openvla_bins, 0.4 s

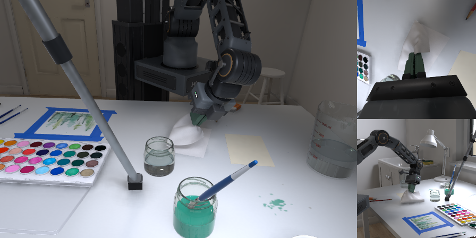R 48 -5 681, -41 55 73, 89 7 45, 2. Camera 358, 5 -90 -43

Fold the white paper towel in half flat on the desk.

121 148 134 128 128 128 9
